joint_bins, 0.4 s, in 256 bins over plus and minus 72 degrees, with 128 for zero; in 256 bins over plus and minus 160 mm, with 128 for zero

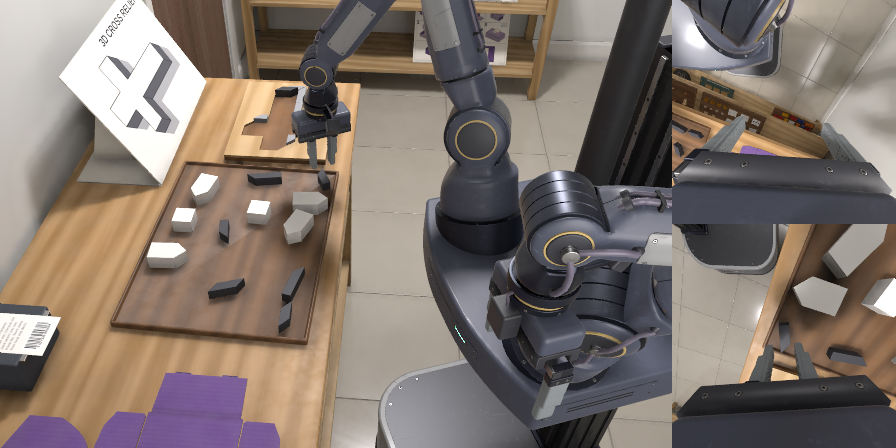R joints 28 13 -14 121 -22 34 59, 288 -424 69, 0 -1 -100, 99 12 0, 29. L joints -34 -26 -17 120 -27 92 20, 230 279 296, 0 0 -100, 0 100 0, 110. Torso joints 463. Base. Camera 534 646 930, -18 -70 -69, -97 26 -1

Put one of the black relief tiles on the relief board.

127 130 128 130 127 125 132 68 128 128 128 128 128 128 128 255 128 128 128 128
